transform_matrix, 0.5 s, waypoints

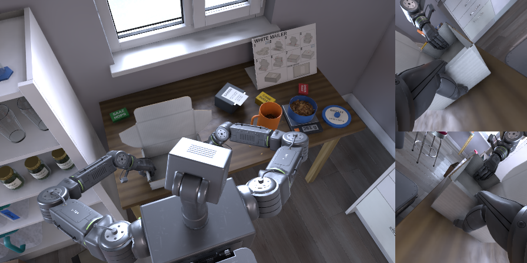R 450 -152 24, 1 0 -100, 6 100 1, 5, tips 13 28 104, 17 45 106, 4 46 106, -11 47 102, -24 47 92. L 459 107 26, 1 -1 -100, 2 100 -1, 4, tips 14 -32 103, 18 -48 105, 4 -49 105, -11 -50 102, -23 -50 92. Base. Camera -223 55 1261, 55 -15 -82, -31 -95 -3
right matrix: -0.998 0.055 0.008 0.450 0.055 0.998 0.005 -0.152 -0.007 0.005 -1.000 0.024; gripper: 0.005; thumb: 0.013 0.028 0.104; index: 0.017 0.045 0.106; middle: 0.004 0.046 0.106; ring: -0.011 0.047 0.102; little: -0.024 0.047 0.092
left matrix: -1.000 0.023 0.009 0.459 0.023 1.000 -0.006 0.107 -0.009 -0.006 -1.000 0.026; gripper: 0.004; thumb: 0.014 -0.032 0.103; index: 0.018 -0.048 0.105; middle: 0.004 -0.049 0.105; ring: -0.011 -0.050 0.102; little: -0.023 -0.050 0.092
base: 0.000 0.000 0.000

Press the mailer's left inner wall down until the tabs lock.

right matrix: -0.998 0.059 0.000 0.450 0.059 0.998 0.002 -0.153 0.000 0.002 -1.000 0.021; gripper: 0.000; thumb: 0.014 0.040 0.100; index: 0.016 0.036 0.102; middle: 0.004 0.043 0.105; ring: -0.010 0.043 0.101; little: -0.023 0.045 0.091
left matrix: -1.000 0.018 -0.002 0.458 0.018 1.000 0.001 0.109 0.002 0.001 -1.000 0.011; gripper: 0.000; thumb: 0.016 -0.058 0.090; index: 0.016 -0.032 0.098; middle: 0.004 -0.043 0.102; ring: -0.010 -0.045 0.100; little: -0.023 -0.048 0.091
